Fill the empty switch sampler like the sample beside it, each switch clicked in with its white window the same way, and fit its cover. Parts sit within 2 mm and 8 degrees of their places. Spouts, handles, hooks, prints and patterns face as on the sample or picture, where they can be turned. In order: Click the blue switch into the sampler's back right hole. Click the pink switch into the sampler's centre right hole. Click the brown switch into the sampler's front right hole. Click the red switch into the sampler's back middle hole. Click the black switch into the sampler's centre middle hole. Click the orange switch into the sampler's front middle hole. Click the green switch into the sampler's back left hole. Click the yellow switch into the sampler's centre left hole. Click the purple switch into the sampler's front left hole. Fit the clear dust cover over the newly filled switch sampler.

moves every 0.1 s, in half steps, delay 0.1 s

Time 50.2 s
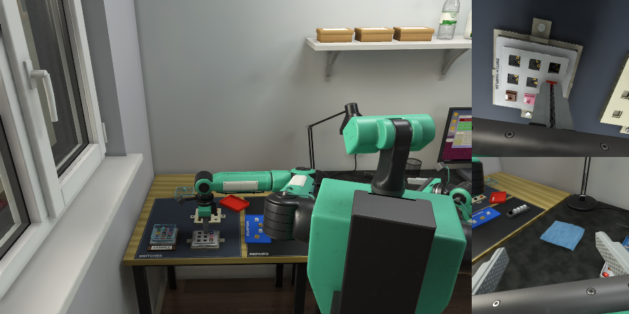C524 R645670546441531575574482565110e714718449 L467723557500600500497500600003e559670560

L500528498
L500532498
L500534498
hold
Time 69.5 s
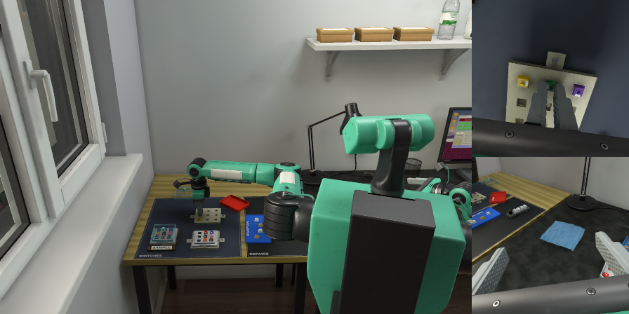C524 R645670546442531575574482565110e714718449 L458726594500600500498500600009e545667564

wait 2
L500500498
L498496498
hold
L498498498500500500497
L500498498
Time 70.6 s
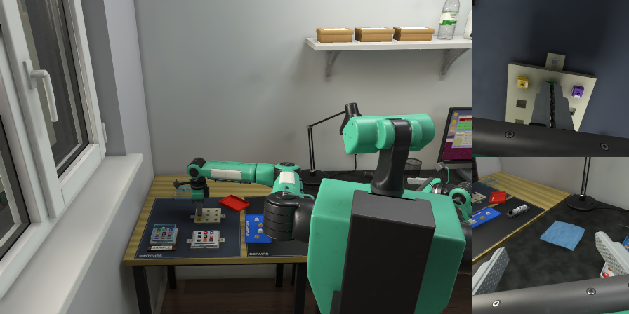C524 R645670546442531575574482565110e714718449 L457726594500600500498500600003e545667564

L500496498500500500506
L500490498
L500484498
L500474498
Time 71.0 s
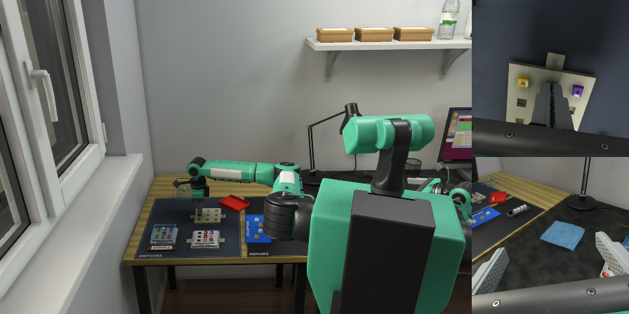C524 R645670546442531575574482565110e714718449 L457725593500600499498501600003e545667564

L500466496
L502460478
L504460454
L507470420e522500496
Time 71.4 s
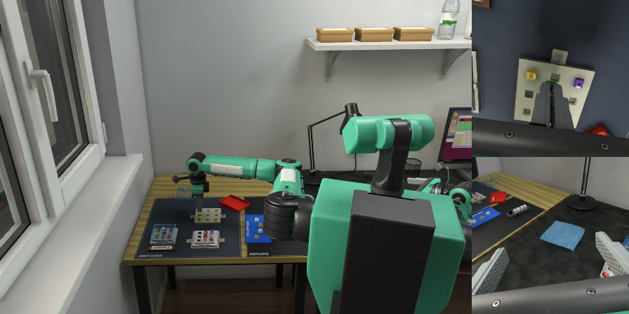C524 R645670546442531575574482565110e714718449 L458717589500600500498500600003e547663565

L509482392e529510492
L510494378500498500500e527514492
L510502382e517514493
L508512408e508516495
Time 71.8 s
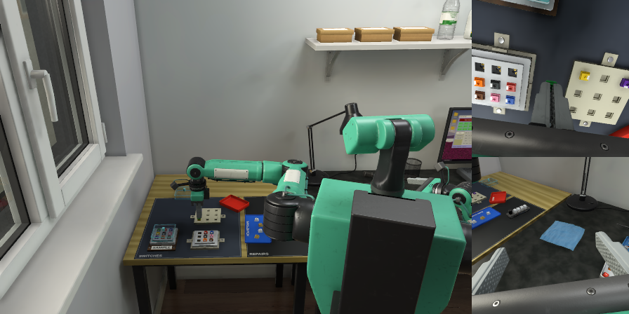C524 R645670546441531575574482565110e714718450 L460715565500600501497499600003e552665563

L505518438e504520494
L503522466
L501522488
L500514496
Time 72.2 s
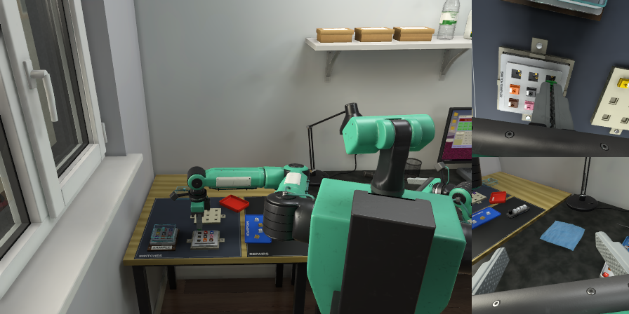C524 R645670546442531575574482565110e714718449 L461719557500600500497500600003e553668562

hold
hold
L500502500
L500508500
L500510500
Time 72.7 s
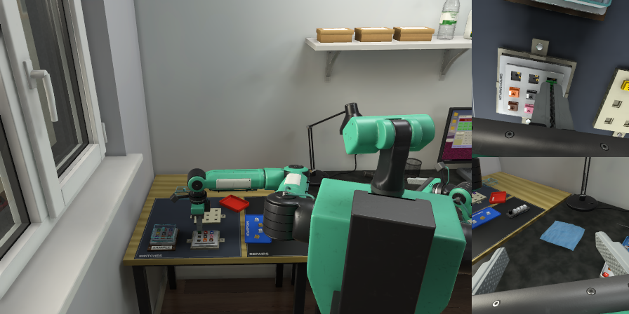C524 R645670546442531575574482565110e714718449 L461721557500600500497500600003e553669562

L500510500
L500510500
L500508498
L500504498
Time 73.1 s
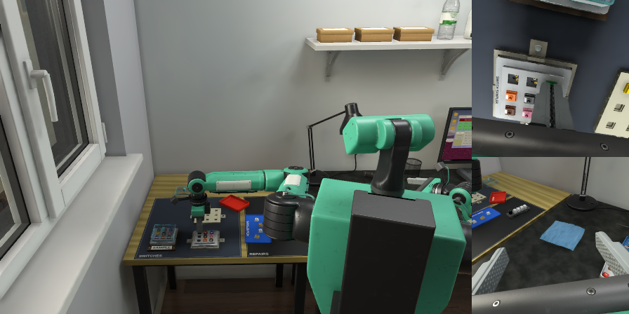C524 R645670546441531575574482565110e714718449 L461723557500600500497500600003e553670562

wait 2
L500512498
L500522498
L500528498
L500532498
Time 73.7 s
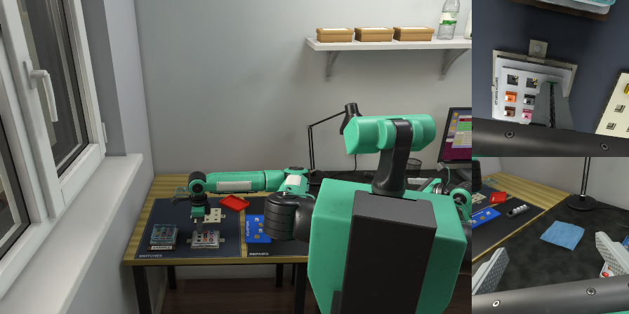C524 R645670546441531575574482565110e714718449 L461723557499600501497499600003e553671562

L500534498
hold
L500518498
L500504498
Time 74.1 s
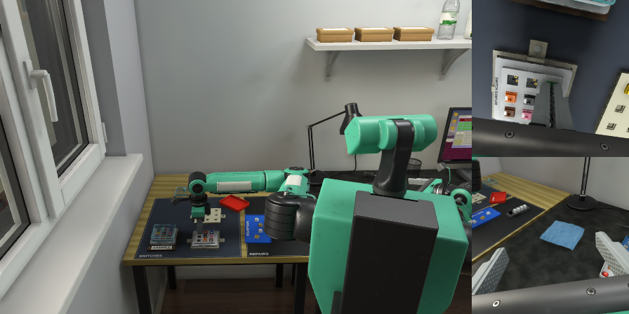C524 R646670546441531575574482565110e714718449 L461723557499600501497499600003e553671562

L500500498
hold
hold
hold
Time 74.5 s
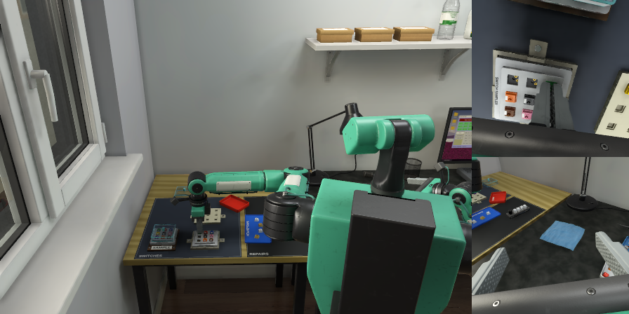C524 R645670546441531575574482565110e714718450 L461723557500600500497500600003e553670562

hold
L500498498500500500510
L500498498500500500507
hold
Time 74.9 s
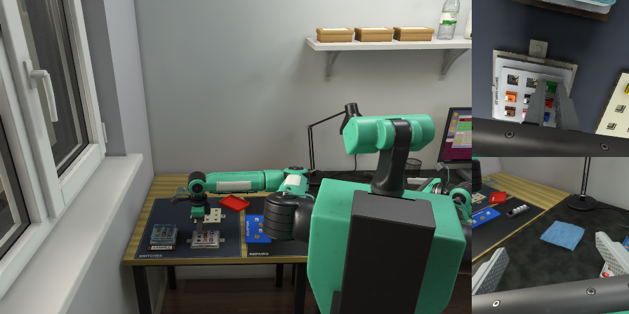C524 R645670546442531575574482565110e714718449 L461723557500600500497500600009e553670562

L498488498
L498478500500502500500
L497474508500514500500
L497476516500530500500
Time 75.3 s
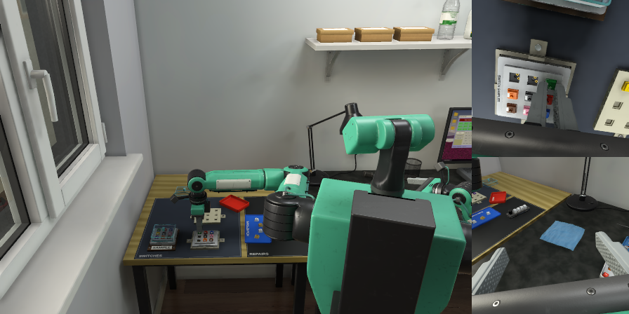C524 R645670546442531575574482565110e714718449 L461720557500600500499500600009e553669562

L495482530500552500500
L494486542500572498500
L494492550500586498500
L492496551500592500500
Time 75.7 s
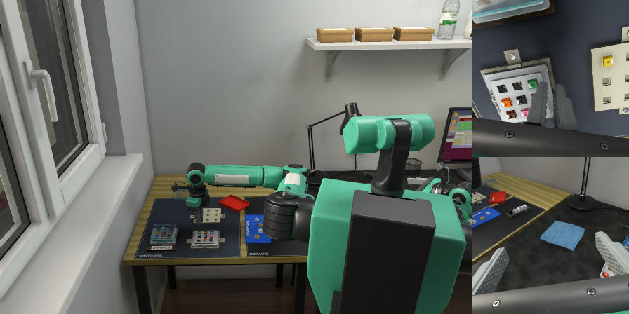C524 R645670546442531575574482565110e714718449 L460717565500600500542500591009e552668563

L491498553500596500500
L493500554502594500500
L494506552502588500500e486522497
L494510546502580500500
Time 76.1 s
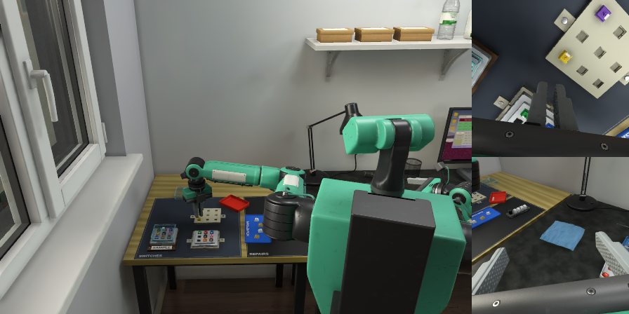C524 R645670546442531575574482565110e714718449 L458717578500600500594500535009e548672562

L495518534500562500500
L496526522500542500500
L499528510502520500500
L500524502502506500500
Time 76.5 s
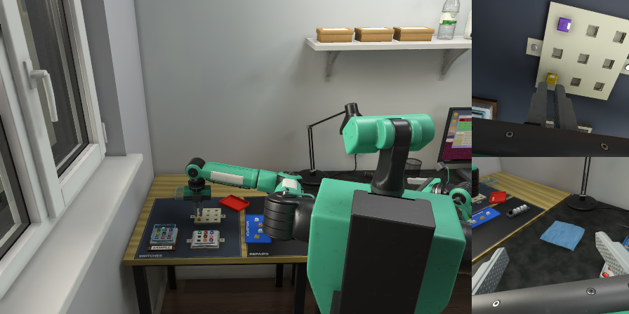C524 R645670546442531575574482565110e714718449 L457722584500600499600500503009e546675562

L500518498
L500514498
L500508498
hold
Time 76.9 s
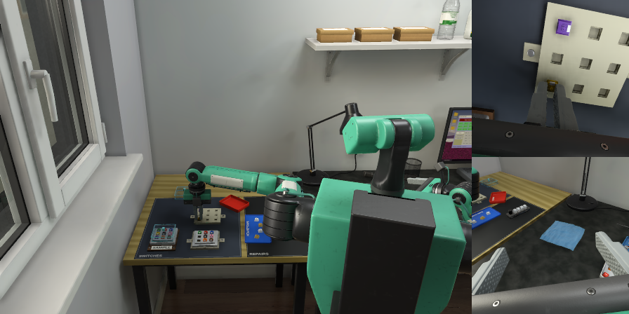C524 R645670546442531575574482565110e714718449 L457726584500600500600500502009e546678561

hold
L500498500
L502496500
hold
L500496500500500500497
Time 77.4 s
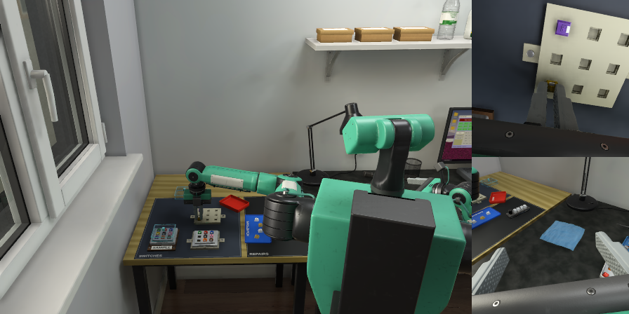C524 R645670546442531575574482565110e714718449 L457726584500600500600500502009e546678561

hold
hold
L500498498500500500497
hold
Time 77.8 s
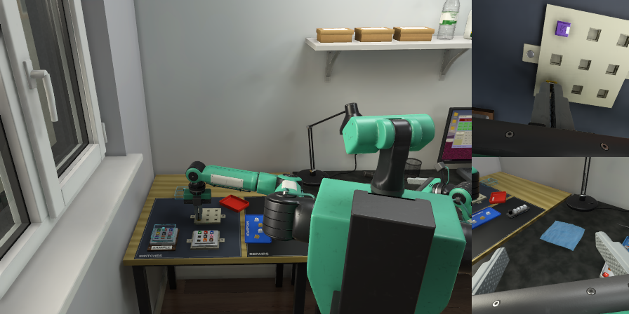C524 R645670546442531575574482565110e714718449 L457725585500600500600500502003e546677561

hold
L500498498500500500506
L500492498
L500484498
L500474498
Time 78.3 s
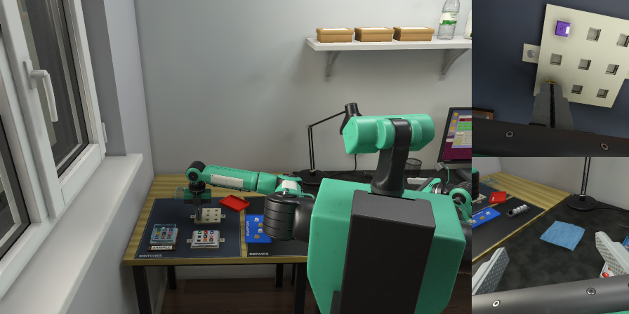C524 R645670546442531575574482565110e714718449 L457725585500600500600500502003e546677561

L500468498500498500500
L501468494500486500500
L501472488500472500500
L502478480500452500500
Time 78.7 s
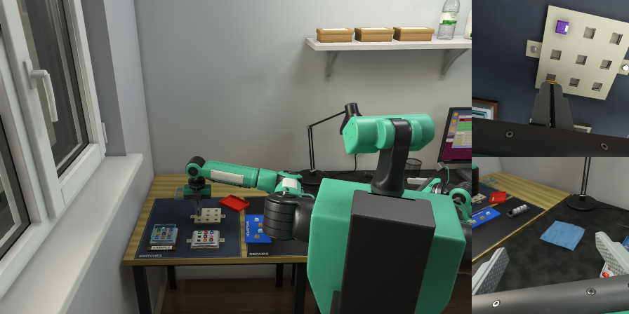C524 R645670546442531575574482565110e714718449 L457719584500600500600500506003e546674562

L502484472500432500500
L503488468500420500500
L503490466500414500500
L503492466500412500500
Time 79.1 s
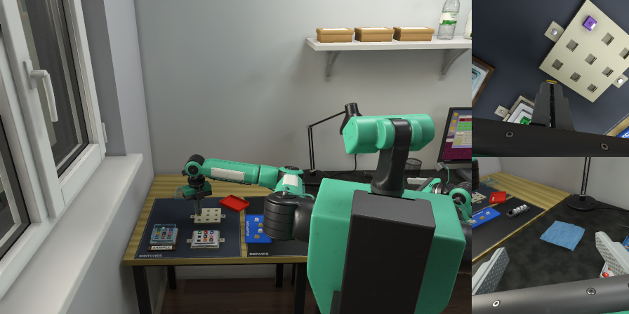C524 R645670546442531575574482565110e714718449 L458716578500600500582500557003e548669563

L505494466500410500500
L503494466500410502500
L503496466500412502500e510496499
L503496466500410500500
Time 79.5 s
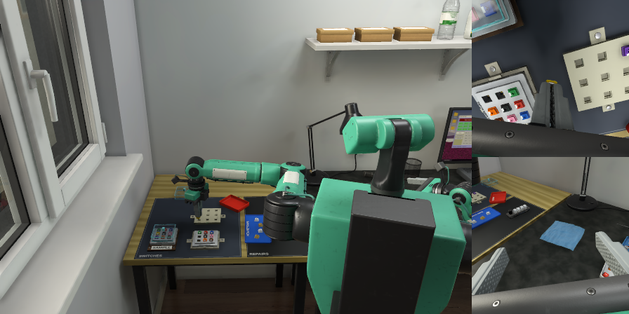C524 R645670546442531575574482565110e714718449 L458715572500600500537500593003e550666563

L503498466500410500500
L503498466500412500500
L505500466500412500500
L505500466500410500500
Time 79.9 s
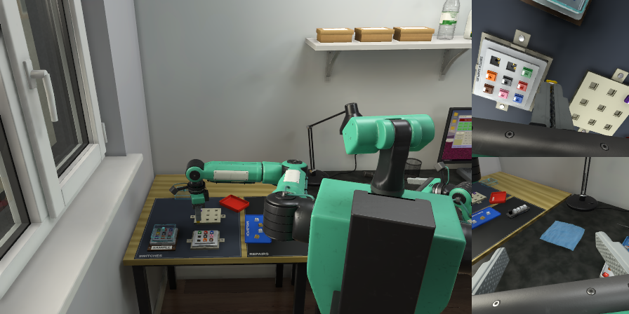C524 R645670546442531575574482565110e714718449 L459715565500600500471500596003e551664564

L503500466500410500500
L503502466500410500500
L503504466500412500500
L503502468500416500500
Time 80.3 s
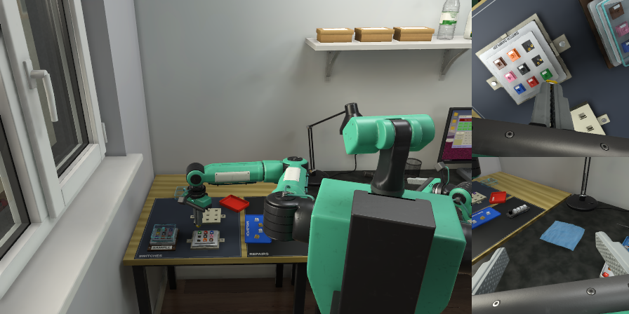C524 R645670546441531575574482565110e714718449 L460715558500600500418500557003e552661564

L503502470500424500500
L502506476500442500500e500506498
L501510484500462500500e500510498
L501516492500482500500
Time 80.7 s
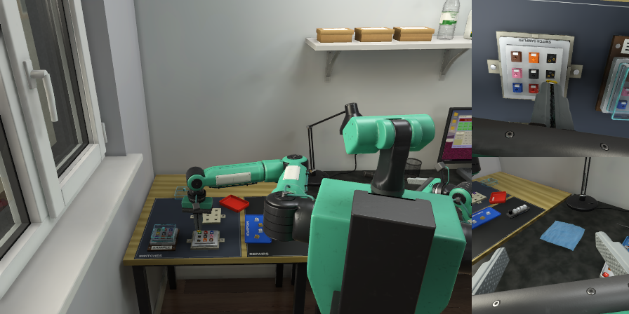C524 R645670546441531575574482565110e714718449 L461716552500600500400500506003e552660564

L500520498500494500500
L500512500
L500504498
hold
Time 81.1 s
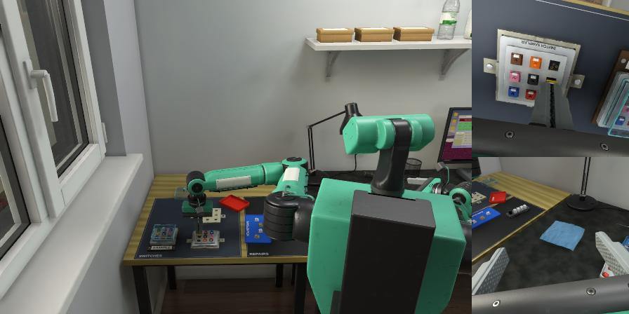C524 R645670546442531575574482565110e714718449 L461720552500600500400500497003e552662564

hold
L500502500
L500508500
L498510500
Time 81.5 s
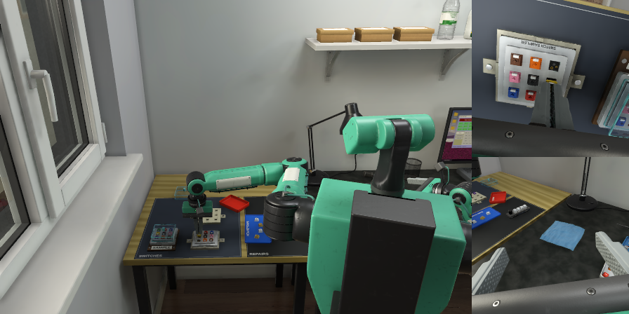C524 R645670546442531575574482565110e714718449 L461721552500600500400500497003e552662564

L498510498
L500508498
L500508498
hold
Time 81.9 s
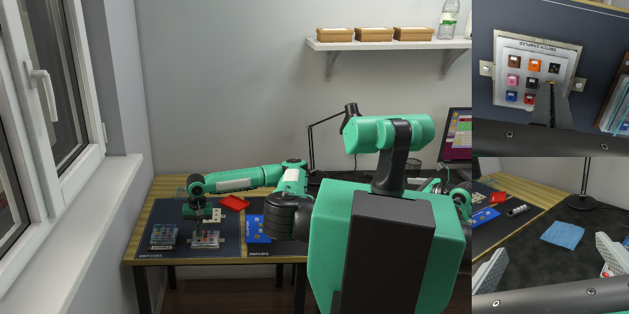C524 R645670546441531575574482565110e714718449 L461723552500600500400500497003e552663563

hold
hold
L500514498
L500526498
L500534498
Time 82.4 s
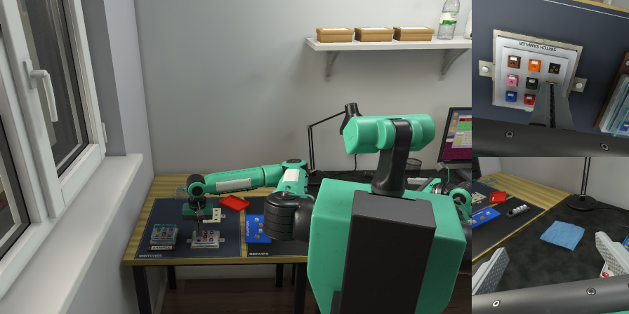C524 R645670546441531575574482565110e714718449 L461723552499600500400499497003e552664563

L500540498
L500544498
L500542498
L500524498
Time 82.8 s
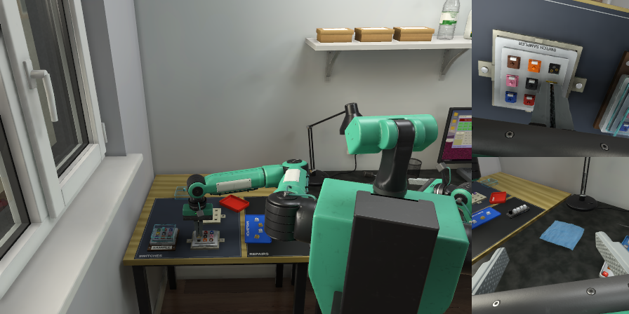C524 R646670546441530575574482565110e714718449 L461723552499600501400499497003e552664563

L500504498
L500500498
hold
hold
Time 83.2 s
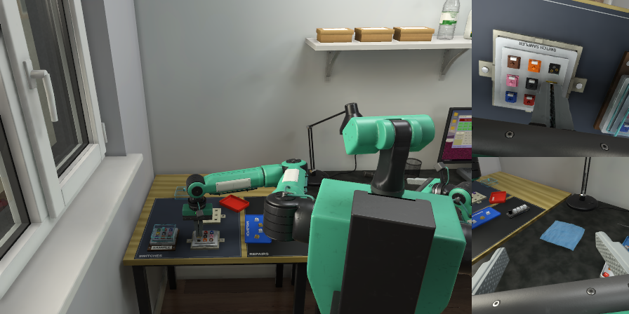C524 R645670547441531575574482565110e714718450 L461723552500600500400500497003e552663564

hold
L500498498
L500498498500500500510
L500498498500500500507
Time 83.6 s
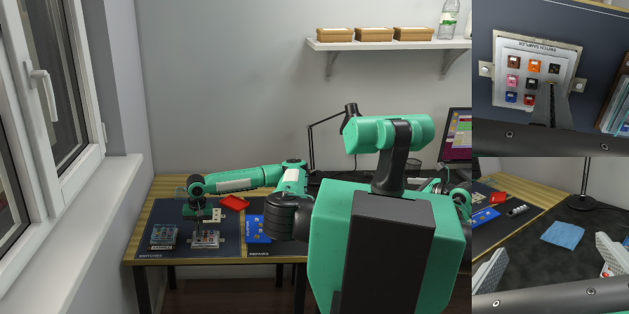C524 R645670546442531575574482565110e714718449 L461723552500600500400500497013e552663564

L500496498
L500488498
L500480502
L499476514
